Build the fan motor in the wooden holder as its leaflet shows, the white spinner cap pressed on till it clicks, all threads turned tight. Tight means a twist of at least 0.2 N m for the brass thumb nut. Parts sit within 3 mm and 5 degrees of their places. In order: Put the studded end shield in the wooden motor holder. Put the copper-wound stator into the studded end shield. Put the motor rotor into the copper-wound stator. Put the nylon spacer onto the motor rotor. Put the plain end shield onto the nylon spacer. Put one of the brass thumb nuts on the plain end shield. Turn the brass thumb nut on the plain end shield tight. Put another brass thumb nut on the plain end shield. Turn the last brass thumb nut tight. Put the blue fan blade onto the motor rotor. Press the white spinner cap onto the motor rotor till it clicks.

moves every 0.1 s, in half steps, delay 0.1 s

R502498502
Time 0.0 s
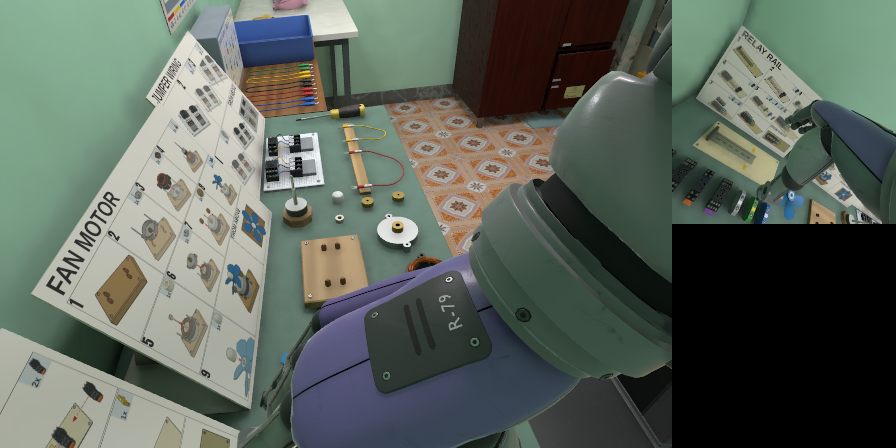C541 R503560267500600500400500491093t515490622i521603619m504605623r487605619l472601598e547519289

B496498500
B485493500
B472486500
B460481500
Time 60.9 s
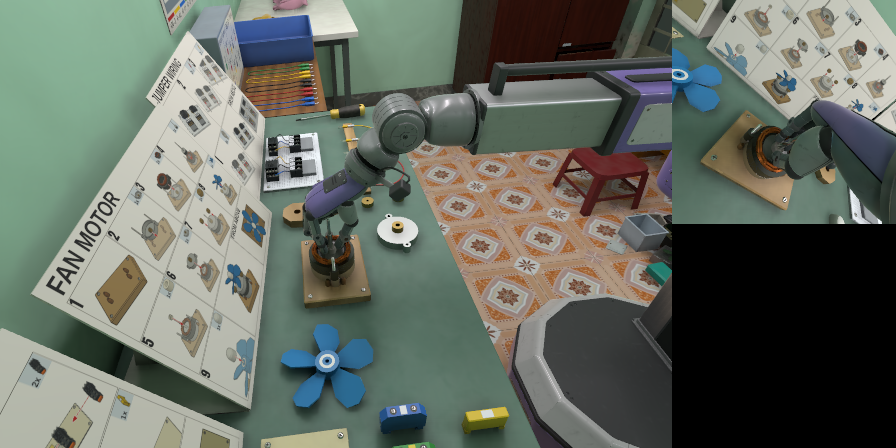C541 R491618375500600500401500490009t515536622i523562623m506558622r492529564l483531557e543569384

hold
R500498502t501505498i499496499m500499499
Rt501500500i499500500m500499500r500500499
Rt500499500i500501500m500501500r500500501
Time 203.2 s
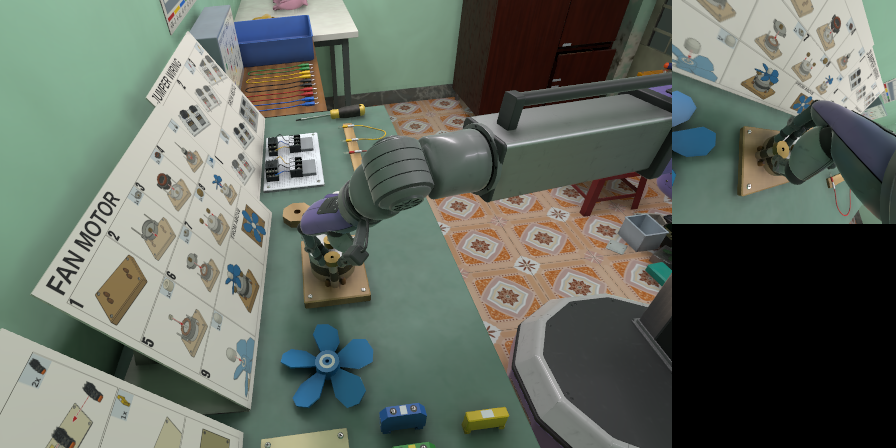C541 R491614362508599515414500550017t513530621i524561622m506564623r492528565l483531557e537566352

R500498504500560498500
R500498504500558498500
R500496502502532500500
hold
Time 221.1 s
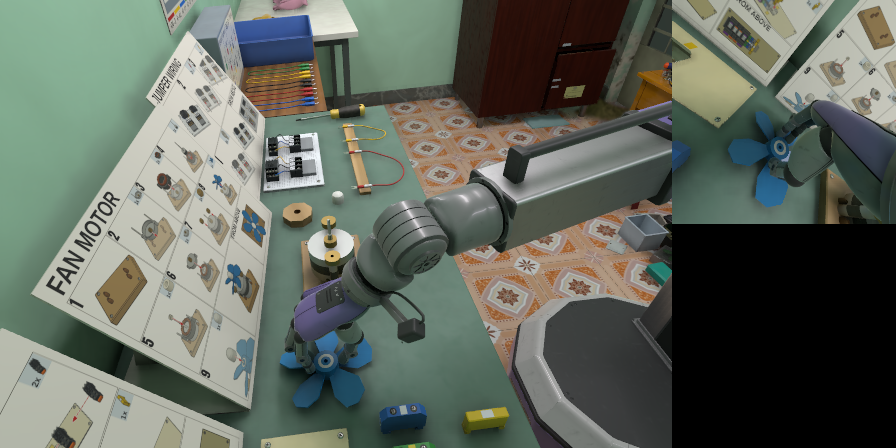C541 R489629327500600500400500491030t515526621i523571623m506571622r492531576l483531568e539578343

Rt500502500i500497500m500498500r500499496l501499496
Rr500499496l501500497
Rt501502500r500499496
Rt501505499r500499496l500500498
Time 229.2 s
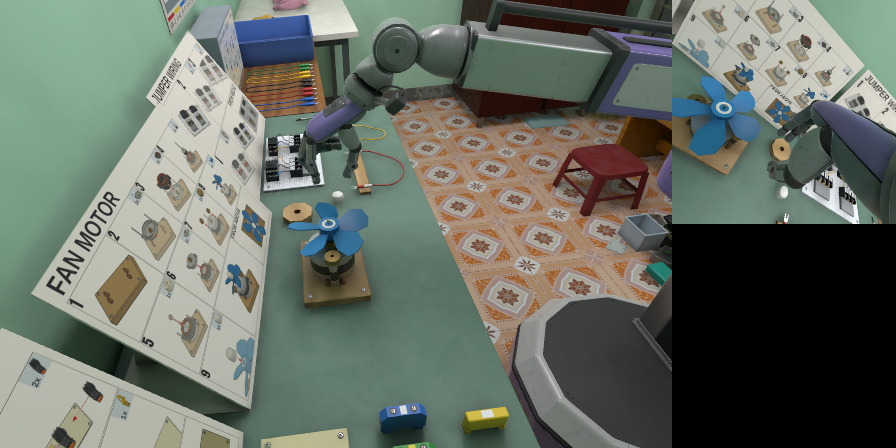C541 R492600403500600500400500491039t515521622i523575623m506575623r491531578l482532570e544554408

R508552594502508500500
R506556584500508502500
R503564560
R503566534
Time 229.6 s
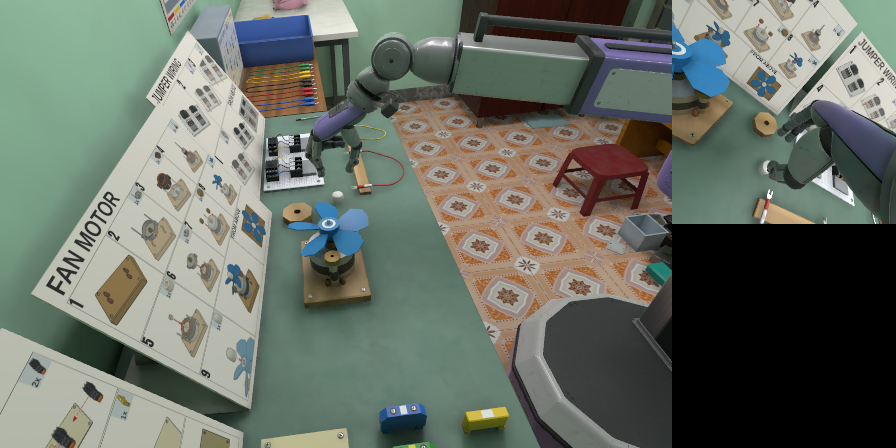C541 R493611422500600500400500497040t515520622i523575623m506575623r491531578l482532570e545563422

R502556514502502500500
R502540504
R502520500
hold
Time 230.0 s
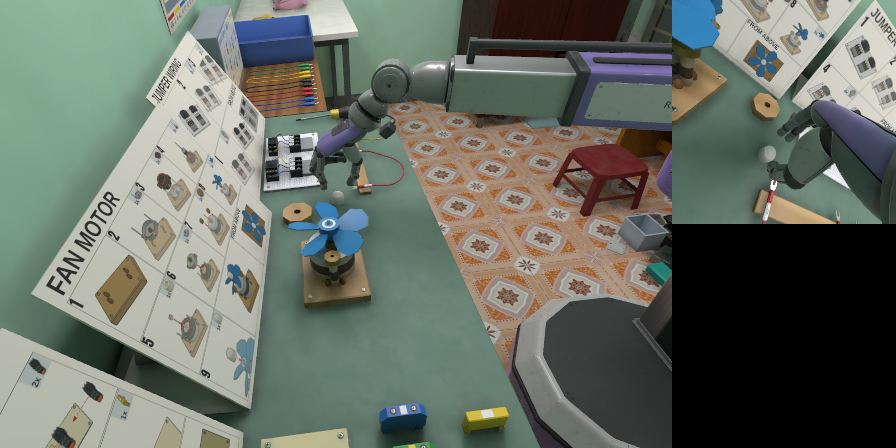C541 R493623426500600500400500498040t515520622i523575623m506575623r491531578l482532570e545574426

hold
hold
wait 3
R500498498
hold
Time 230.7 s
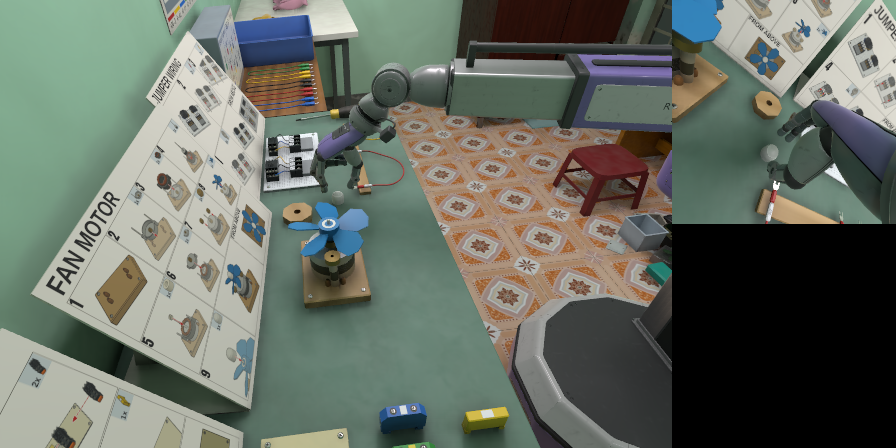C541 R493624426500600500400500498040t515520622i523575623m506575623r491531578l482532570e546574426

R502498500
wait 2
R500500500
R500504502
R500508502
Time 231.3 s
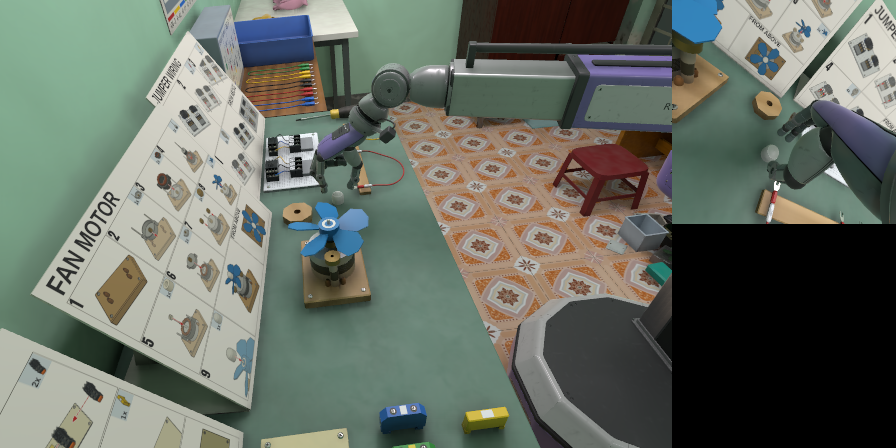C541 R493624426500600500400500498040t515520622i523575623m506575623r491531578l482532570e545574425

R500510502
R502510500
R502508500
R502508500
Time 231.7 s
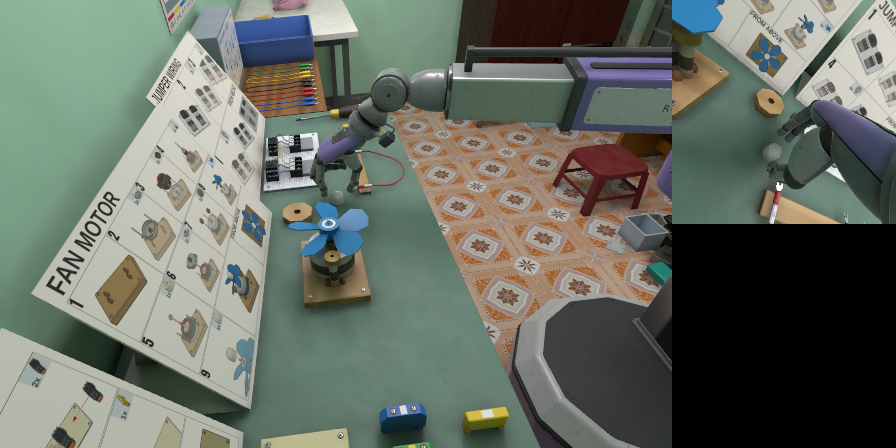C541 R493627426500600500400500498040t515520622i523575623m506575623r491531578l482532570e545576426

R502510500
R502510500
R502510500
R500510500
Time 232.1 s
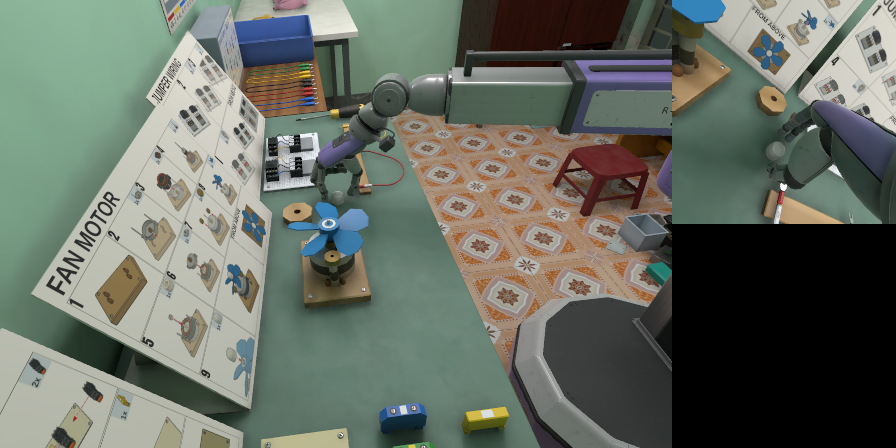C541 R493629426500600500400500498040t515520622i523575623m506575623r491531578l482532570e545578425

R500510500
R502506500
hold
R502498502i500498500m500498499
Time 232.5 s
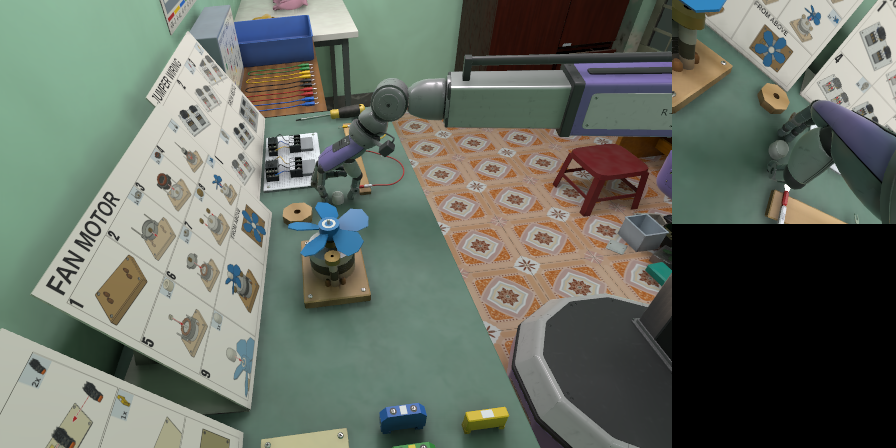C541 R493631426500600500400500498040t515520622i523575623m506575623r491531578l482532570e545580425

Rt500504500i500495500m500495499
Rt500507500i500491500m500492500
Rt500510500i500490500m500490500
Rt500511500i500489499m500489500
Rt500510500i500493499m500495500
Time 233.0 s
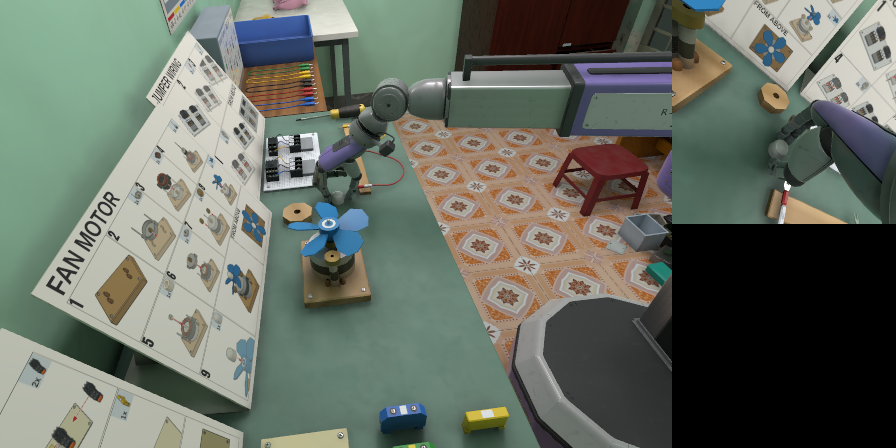C541 R493631426500600500400500498026t515526622i524567623m506568623r491531578l482532570e545580426

Rt500499500i500498500m501500500
Rt501511496i499493499m500495498r500499498l501500499
Rt503522491i498487497m500489495r500499496l501499496
Rt504530486i497483495m499485493
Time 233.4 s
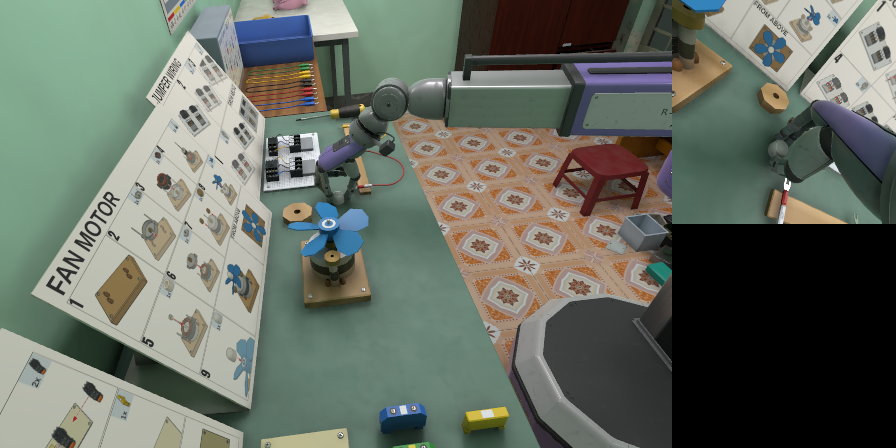C541 R493631426500600500400500498021t515528622i524564623m506564623r491531578l482532570e545580426

Rr500499496l502499496
Rt504529487i497482495m499485494r500499496l502500496
Rr500499496
Rm499485493r500499496l501499496
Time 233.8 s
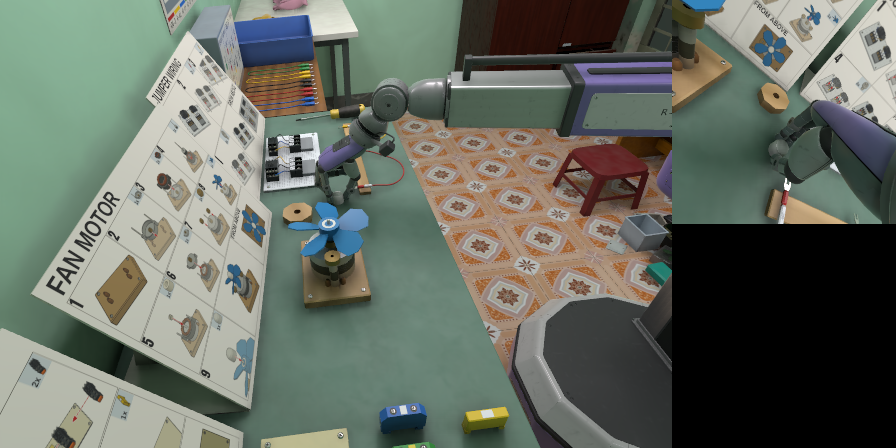C541 R493631426500600500400500498017t515531621i524564623m506563623r491530574l483531565e545580426

Rr500499496l500499496
hold
R502494500i497484495m500486494r500499496l500500497
R502478500m501487494r500499496
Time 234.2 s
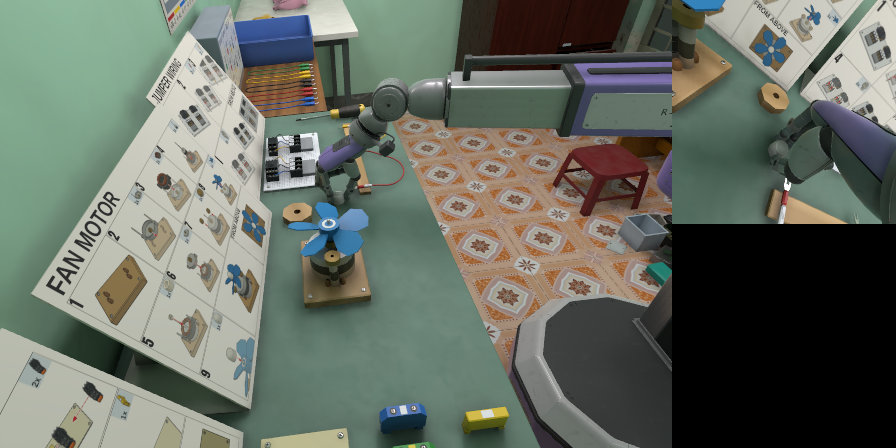C541 R493631426500600500400500498017t515530622i524562623m505561622r492529570l484530560e545580426

R502458500
R500432500i497483495r500500496l500501499
R500414492
R499410466500498500500
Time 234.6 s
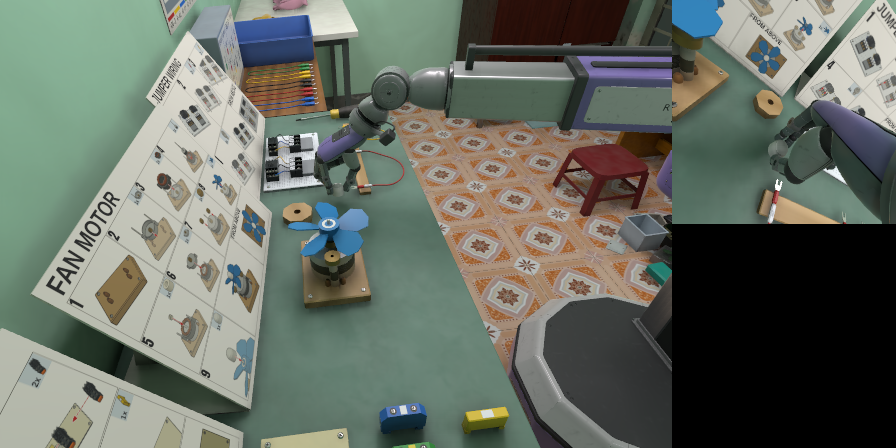C541 R493623426500600500400500498018t515530622i524563623m507562623r492528567l483530557e545574425

R499420440
R498432420500496500500r500501497
R498442410
R498450404500494498500
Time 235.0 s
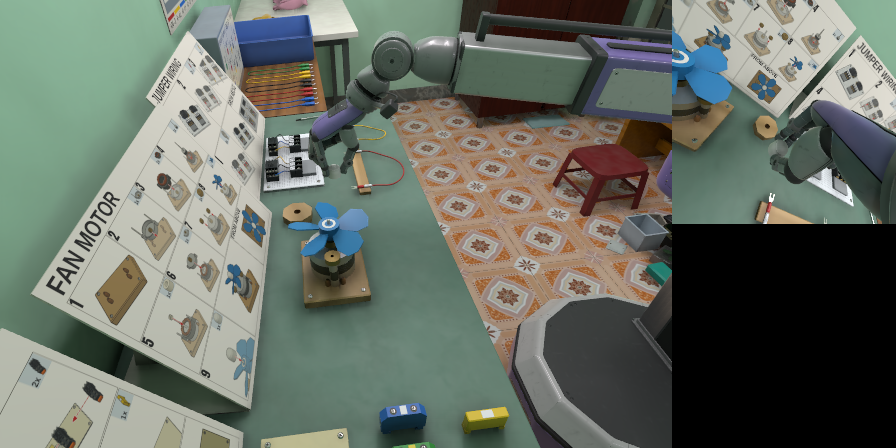C541 R492607415499600500400499497018t515530622i523563623m507562623r492528565l483531556e545560417

R496456400
R496468398498494500500
R496478396
R496488400500494500500
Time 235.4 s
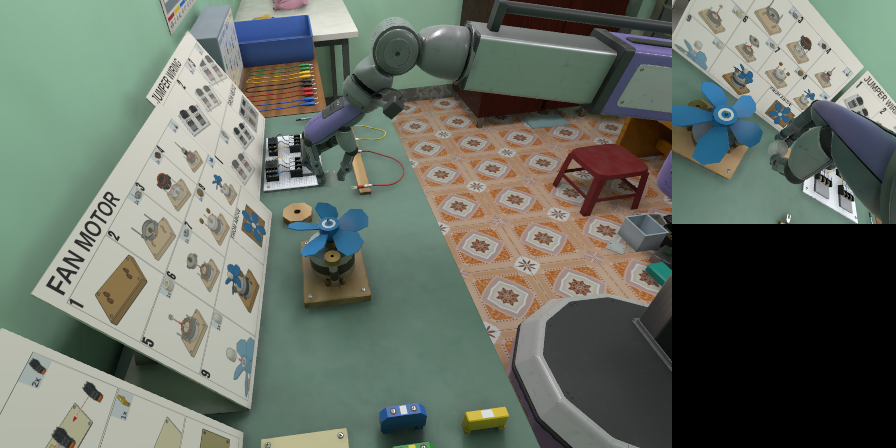C541 R491598395500600501400500493018t515530622i523563623m507562623r492529564l483531556e543552400

R498496410
R499504436498496500500
R501508460
R502506484
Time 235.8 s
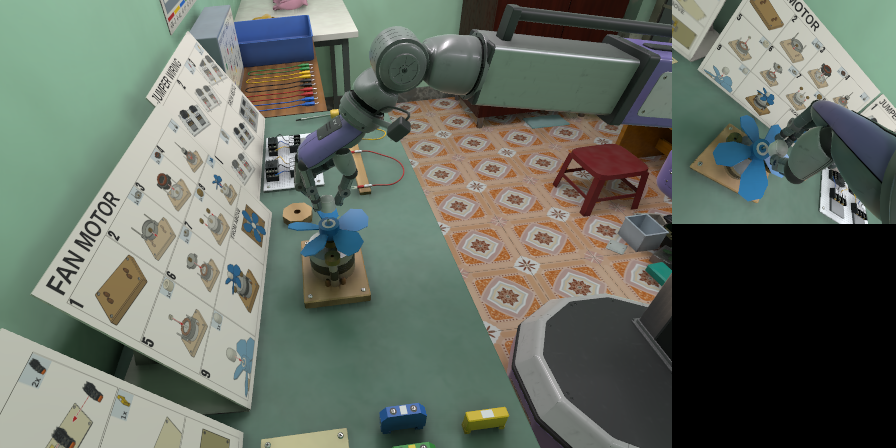C541 R490597376500600501400500490018t515530622i523563623m507562623r492529564l483531556e542551385

R502500496
hold
hold
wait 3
R502498504
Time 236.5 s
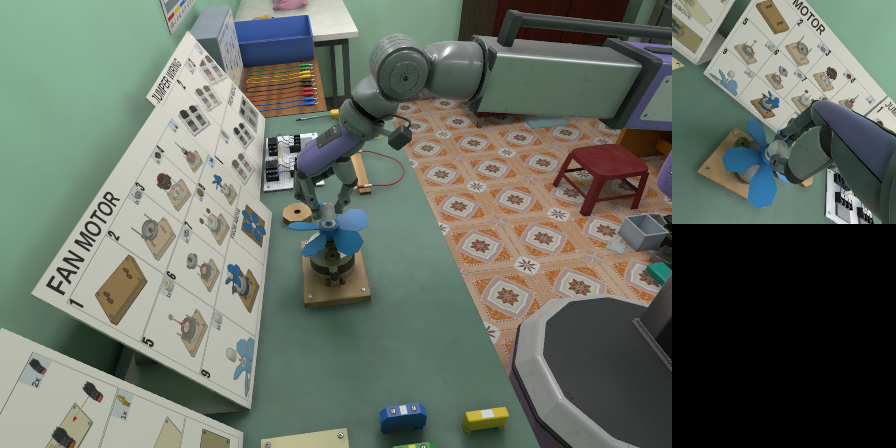C541 R490598374500600500401500490018t515530622i523563623m507562623r492529564l483531556e542552383

hold
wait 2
R500498502
R500500502
R500502502
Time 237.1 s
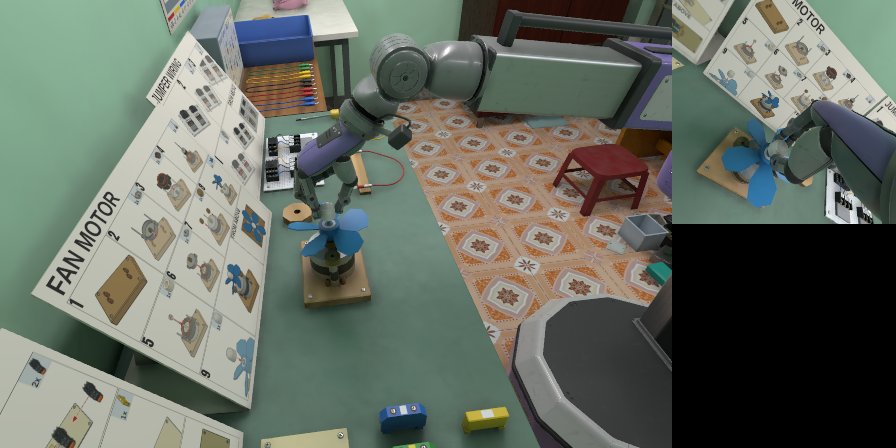C541 R490598374500600500401500490018t515530622i523563623m507562623r492529564l483531556e542552384

R502502502
R502504502
R502506500
R502508500
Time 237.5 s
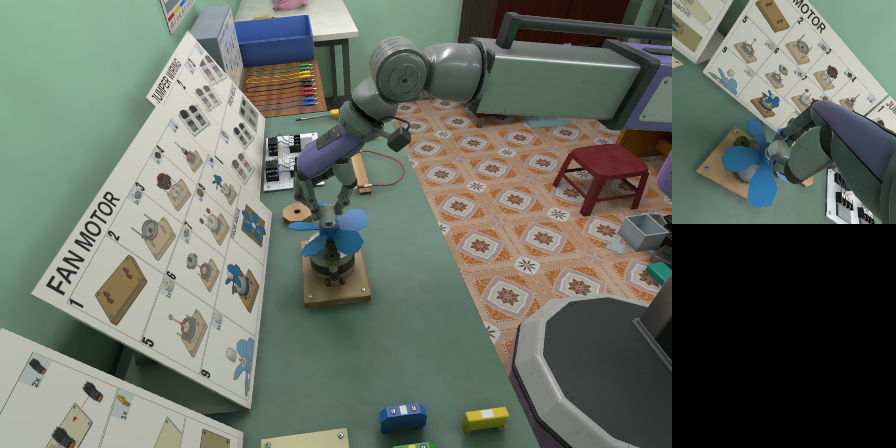C541 R490599374500600500401500490018t515530622i523563623m507562623r492529564l483531556e542553384

R502508502
R502510502
R502510502
R502508502
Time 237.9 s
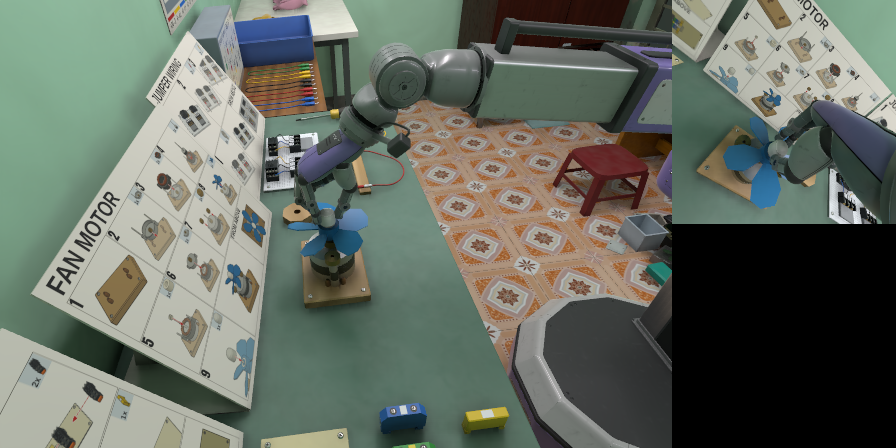C541 R490601374500600500401500490018t515530622i523563623m507562623r492529564l483531556e542555384

R502498502
hold
hold
hold
hold
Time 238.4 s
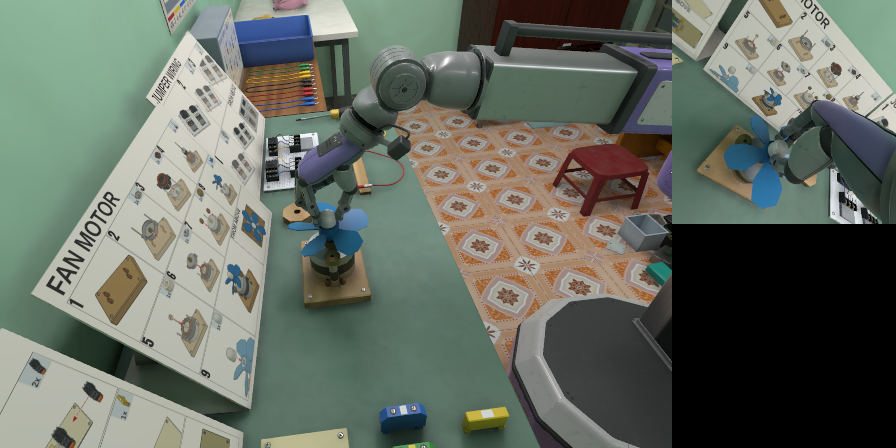C541 R490602374500600500401500490018t515530622i523563623m507562623r492529564l483531556e542555384

hold
R502502502
R502504502
R500506502
R500508500
R500510500
R502510502
hold
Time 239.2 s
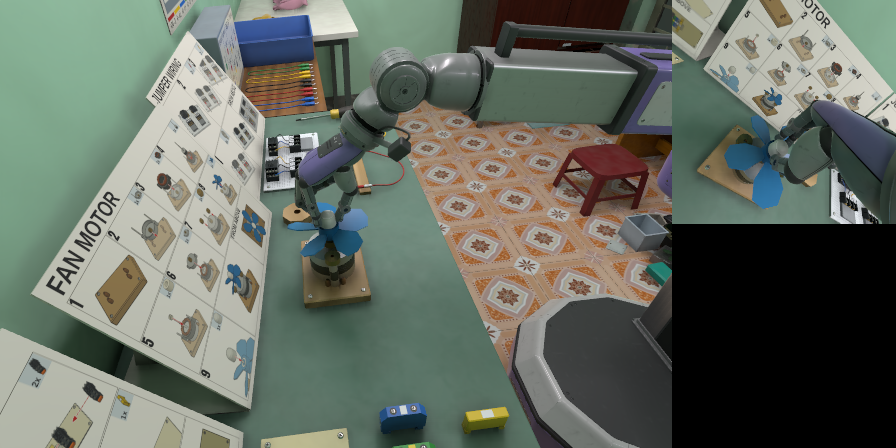C541 R490602374500600500401500490017t515530622i523563623m507562622r492529564l483531556e542556384

R500510502
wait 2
R500506502
R500502502
R500498502
R500494502
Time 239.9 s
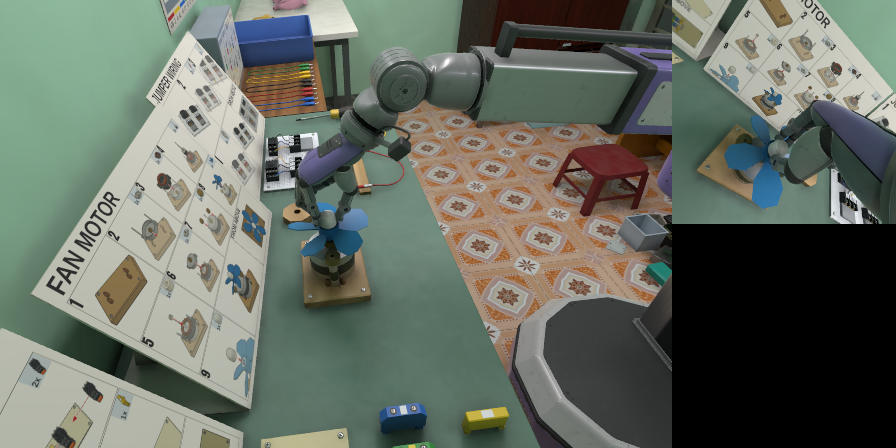C541 R490602374500600500401500490018t515530622i523563623m507562622r492529564l483531556e542556384

hold
hold
hold
Rt502516494i499492498m499493497r500500499
Rt500499500i500499500m500499500r500500501l500500501
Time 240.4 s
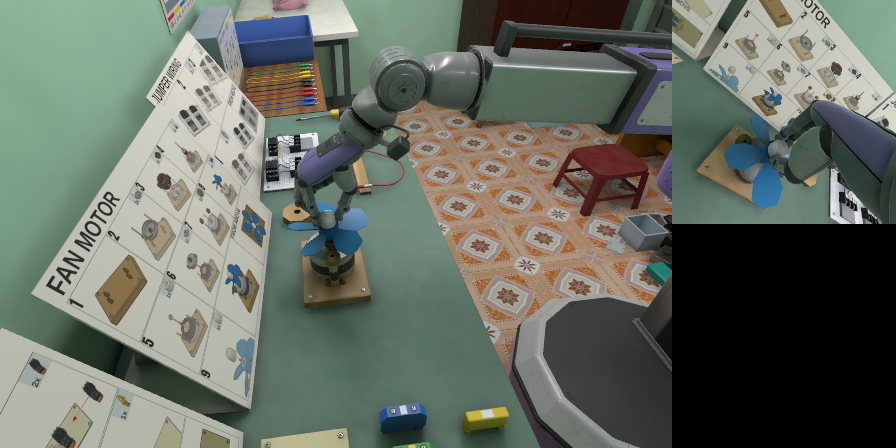C541 R490602374500600500401500490018t515530622i523563623m507562623r492529564l483531556e542556384

Ri500501500m500501500r499500500l500500499
Rr500500499l500500499
Rt500500499i500501500m500501500r500500499l501500500
Ri500501500m500501500l500500501
